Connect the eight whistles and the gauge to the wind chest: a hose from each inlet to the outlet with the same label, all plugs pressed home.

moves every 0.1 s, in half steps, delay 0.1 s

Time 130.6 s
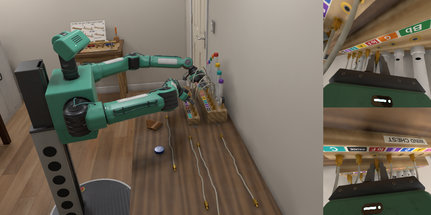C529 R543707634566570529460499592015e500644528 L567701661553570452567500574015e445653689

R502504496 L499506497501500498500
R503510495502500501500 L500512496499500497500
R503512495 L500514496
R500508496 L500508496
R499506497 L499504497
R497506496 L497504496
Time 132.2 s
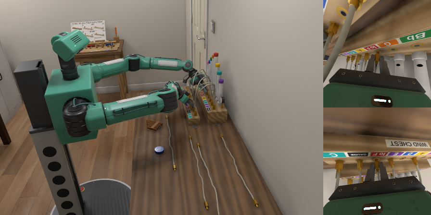C529 R543712634565571529460499592015e499647529 L568706661554569452567499575015e446655688

R499538497497500505500 L497540501505500507500
L497542501
hold
hold
hold
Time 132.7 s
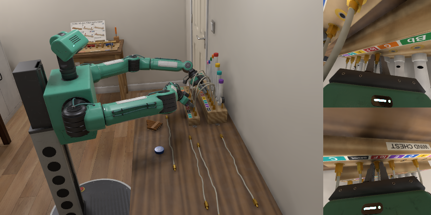C529 R543713634565570529460499592015e499649529 L568707661555569453566498575015e446656687

L497530501503502506500
R501516498498500504500 L498520499501502503500
R501508498500500500500 L498508499497500501500
R501504498 L498502499
R501500498500500500511 L498500499502500501511
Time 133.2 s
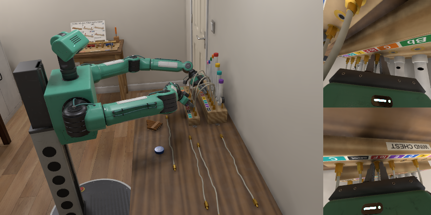C529 R543713634565570529460499592015e499648529 L568708661554569452567499574015e446657687

hold
hold
L497494496500500500500
R495492497 L494490499
R486482493 L483476511502500501500
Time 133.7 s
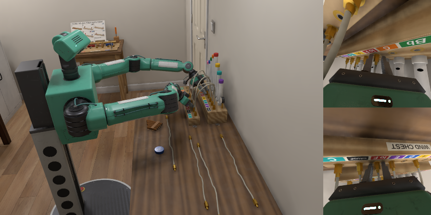C529 R543714634565570529460499592026e499648529 L568708661554569452567499574026e445656688

R475472487e506480489 L473460529505496503500
R463458480 L479462548513480500500
R454450476 L491476561520464497500
R454450467499500502500e507466474 L498488572524454493500e477450522
R457456457496498503500e507462465 L502488578527450492500e487440511
